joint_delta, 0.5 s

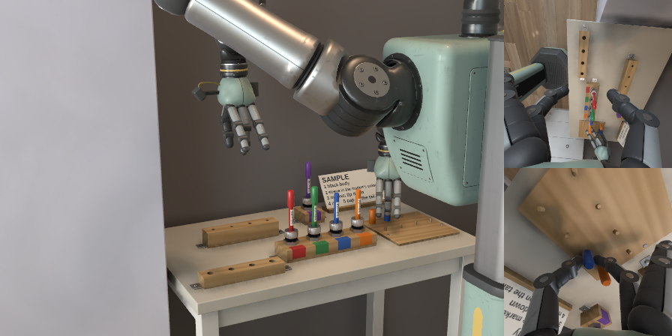R joints 100 26 -126 86 -59 15 6, 561 -185 42, -7 4 -100, -81 58 8, 14, tips 0 -16 145, 23 100 132, 0 16 147, -23 103 129. L joints 143 49 -131 117 -80 32 -31, 449 299 300, -5 1 -100, 100 0 -5, 59, tips 0 39 144, 23 -103 129, 0 -38 147, -23 -102 129. Torso joints 699. Base. Camera -890 857 647, 88 -39 -27, -41 -91 -2

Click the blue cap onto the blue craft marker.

R569501520553460535540487t500531481i500492507m500455468r500490508 L501500500500499501499501t500500500i500500500m500499500r500501500
